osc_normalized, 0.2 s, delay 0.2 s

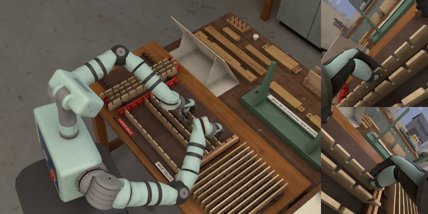R 634 -81 49, 2 0 -100, 99 17 2, 7, tips 13 29 105, 18 48 106, 3 49 105. L 604 87 47, 9 0 -100, -98 -19 -9, 7, tips 13 -29 104, 18 -48 105, 4 -49 105. Base. Camera -51 -904 1585, 28 55 -78, 89 -46 0

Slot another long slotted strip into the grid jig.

[-0.094, -0.015, 0.128, 0.000, 0.000, 0.000, 0.50, 0.000, 0.000, 0.000, 0.000, 0.001, -0.006, 0.000, 0.000, 0.000, -0.021, 0.065, 0.092, -0.001, -0.002, 0.066, 0.73, 0.000, 0.000, 0.000, 0.000, 0.000, 0.000, 0.000, 0.000, 0.000, 0.000, 0.000, 0.000]
